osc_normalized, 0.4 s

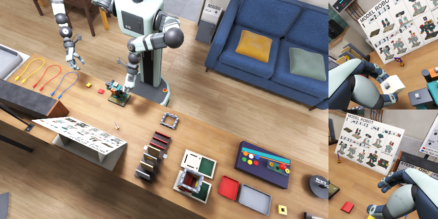R 450 -218 204, -1 58 -82, 100 0 -1, 36, tips 13 15 105, 19 64 105, 5 63 106, -8 34 55. L 477 126 203, 8 -19 -98, -93 -37 0, 26, tips 12 -19 104, 19 -58 105, 6 -58 105, -8 -34 48. Base. Camera 964 521 1154, -43 -13 -89, -40 91 6

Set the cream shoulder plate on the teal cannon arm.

[0.000, -0.002, 0.000, 0.000, 0.000, 0.000, 0.10, 0.000, 0.000, 0.000, 0.000, 0.000, 0.000, 0.000, 0.000, 0.000, 0.000, 0.000, 0.000, -0.045, -0.569, 0.025, -0.003, 0.006, -0.391, 0.71, 0.000, 0.000, 0.000, 0.000, 0.000, 0.000, 0.000, 0.000, 0.000, 0.000, -0.006, -0.006, 0.000, 0.000, 0.000]
